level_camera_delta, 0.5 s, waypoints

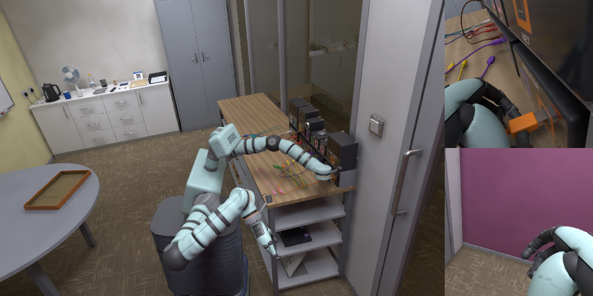R 83 771 641, 52 85 -1, -2 0 -100, 37, tips 12 5 95, 13 73 96, 5 37 62. L 458 988 1253, 50 85 12, 25 -1 -97, 3, tips 13 -27 90, 15 -49 92, 6 -38 53. Base. Camera 1013, -7 49 87, 99 13 0

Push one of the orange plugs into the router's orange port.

R500500500500500500501t500500500i500500500m500500500 L502498500500501500497t505482489i504518488m500500500 B500500500
